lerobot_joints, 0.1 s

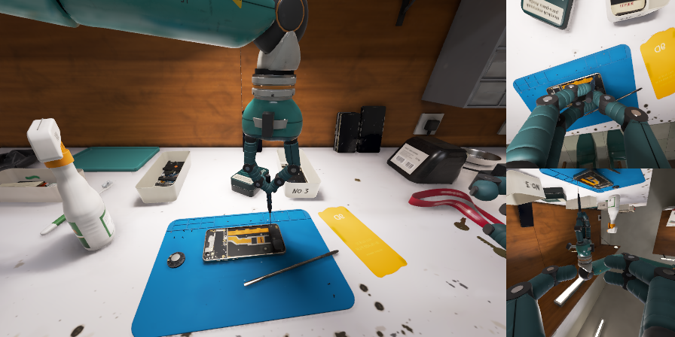R joints -15 49 3 120 -40 44 -5, 338 -223 932, 50 87 0, -87 50 -1, 33, tips 0 -26 130, 12 25 131, -12 24 131. L joints 91 24 -76 77 -97 84 -32, 481 -32 863, 0 0 -100, -25 -97 0, 0, tips 0 9 145, 12 -7 147, -12 3 143. Torso joints 470. Base. Head -1 29. Camera 198 -1 1047, 88 -1 -48, -1 -100 0
{"right_j1.pos": -14.5, "right_j2.pos": 49.4, "right_j3.pos": 2.6, "right_j4.pos": 119.6, "right_j5.pos": -40.2, "right_j6.pos": 43.9, "right_j7.pos": -5.4, "right_grip.pos": 27, "right_thumb_x.pos": 0.0, "right_thumb_y.pos": -26.0, "right_thumb_z.pos": 129.7, "right_index_x.pos": 11.5, "right_index_y.pos": 24.7, "right_index_z.pos": 131.1, "right_middle_x.pos": -11.5, "right_middle_y.pos": 24.5, "right_middle_z.pos": 130.7, "left_j1.pos": 91.4, "left_j2.pos": 23.6, "left_j3.pos": -76.3, "left_j4.pos": 76.9, "left_j5.pos": -97.3, "left_j6.pos": 84.0, "left_j7.pos": -32.3, "left_grip.pos": 0, "left_thumb_x.pos": 0.0, "left_thumb_y.pos": 8.8, "left_thumb_z.pos": 145.3, "left_index_x.pos": 11.5, "left_index_y.pos": -7.3, "left_index_z.pos": 146.9, "left_middle_x.pos": -11.5, "left_middle_y.pos": 2.7, "left_middle_z.pos": 143.3, "t1.pos": 469.9, "forward.pos": 0.0, "left.pos": 0.0, "turn_left.pos": 0.0, "pan.pos": -0.6, "tilt.pos": 28.5}

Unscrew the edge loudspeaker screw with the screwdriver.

{"right_j1.pos": -14.5, "right_j2.pos": 49.4, "right_j3.pos": 2.7, "right_j4.pos": 119.6, "right_j5.pos": -40.2, "right_j6.pos": 43.9, "right_j7.pos": -5.4, "right_grip.pos": 27, "right_thumb_x.pos": 0.0, "right_thumb_y.pos": -25.6, "right_thumb_z.pos": 130.0, "right_index_x.pos": 11.5, "right_index_y.pos": 24.8, "right_index_z.pos": 131.0, "right_middle_x.pos": -11.5, "right_middle_y.pos": 24.9, "right_middle_z.pos": 130.5, "left_j1.pos": 91.2, "left_j2.pos": 23.1, "left_j3.pos": -76.0, "left_j4.pos": 76.7, "left_j5.pos": -97.8, "left_j6.pos": 84.8, "left_j7.pos": -16.5, "left_grip.pos": 0, "left_thumb_x.pos": 0.0, "left_thumb_y.pos": -2.4, "left_thumb_z.pos": 140.2, "left_index_x.pos": 11.5, "left_index_y.pos": 10.0, "left_index_z.pos": 138.6, "left_middle_x.pos": -11.5, "left_middle_y.pos": 5.7, "left_middle_z.pos": 142.0, "t1.pos": 469.7, "forward.pos": -0.1, "left.pos": -0.1, "turn_left.pos": 0.0, "pan.pos": -0.6, "tilt.pos": 28.3}
